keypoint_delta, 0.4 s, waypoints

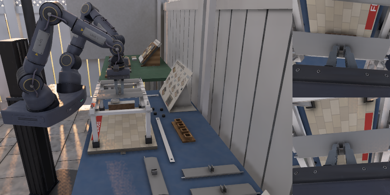R -145 389 1121, 0 100 1, -99 0 -11, 17. L -171 389 1376, 0 100 0, -99 0 -11, 17. Base. Camera 1428, -1 35 94, 100 2 0

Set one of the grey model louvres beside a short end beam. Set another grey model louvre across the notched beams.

R500509500483501498517501502 L501509498514499504481500500 B500500500
